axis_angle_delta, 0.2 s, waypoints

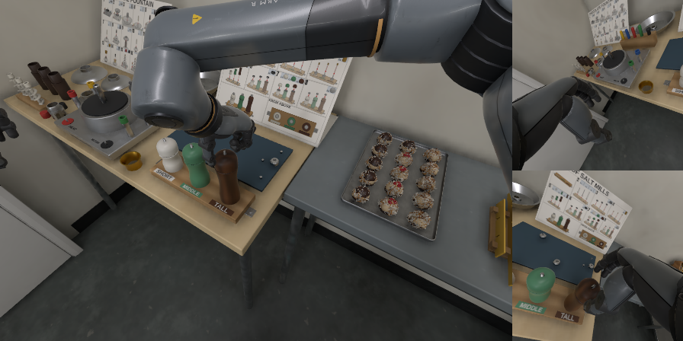R 487 62 1049, 7 8 -99, 73 -68 0, 60, tips 16 8 123, 27 85 125, 6 85 125, -13 40 66. L 440 445 1106, 0 1 -100, -88 -47 -1, 60, tips 16 -8 124, 27 -85 125, 6 -85 125, -13 -40 66. Base. Head 0 49. Camera 129 1 1393, 66 0 -75, 0 -100 0

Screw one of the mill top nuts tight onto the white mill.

right position: -0.3 -3.4 1.7; rotation: 0.90 0.25 -0.34 0.4; gripper: 6.0; thumb: 0.0 0.0 0.0; index: 0.1 0.0 0.0; middle: 0.0 -0.1 0.0; ring: 0.0 0.0 0.0
left position: 0.0 -0.1 0.0; gripper: 6.1; thumb: 0.0 0.0 0.0; index: 0.0 0.0 0.0; middle: 0.0 -0.1 0.0; ring: 0.0 0.0 0.0
base: 0.1 0.0 0.0
head: -0.4 0.0
